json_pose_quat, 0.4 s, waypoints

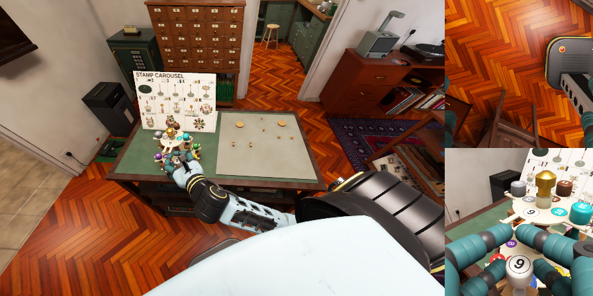R 436 -11 202, 94 21 -26, 22 -98 0, 1, tips 19 -12 128, 19 5 127, -19 19 131, -19 -18 131. L 292 450 398, 0 0 -100, 0 -100 0, 112, tips 19 66 131, 19 -66 131, -19 -66 131, -19 66 131. Base. Head -26 52. Camera 118 -31 622, 55 -27 -79, -44 -90 0
{"right": {"position": [0.436, -0.011, 0.202], "rotation": [0.068, -0.790, -0.086, -0.604], "gripper": 0.001, "thumb": [0.019, -0.012, 0.128], "index": [0.019, 0.005, 0.127], "middle": [-0.019, 0.019, 0.131], "ring": [-0.019, -0.018, 0.131]}, "left": {"position": [0.292, 0.450, 0.398], "rotation": [0.002, -1.000, 0.001, 0.002], "gripper": 0.112, "thumb": [0.019, 0.066, 0.131], "index": [0.019, -0.066, 0.131], "middle": [-0.019, -0.066, 0.131], "ring": [-0.019, 0.066, 0.131]}, "base": [0.000, 0.000, 0.000], "head": [-0.451, 0.916]}

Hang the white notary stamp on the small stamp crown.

{"right": {"position": [0.466, 0.028, 0.229], "rotation": [-0.007, -0.793, 0.015, -0.609], "gripper": 0.002, "thumb": [0.019, -0.013, 0.129], "middle": [-0.019, 0.008, 0.127], "ring": [-0.019, -0.007, 0.128]}, "left": {"position": [0.292, 0.451, 0.398], "rotation": [0.001, -1.000, 0.001, 0.002]}, "head": [-0.450, 0.915]}
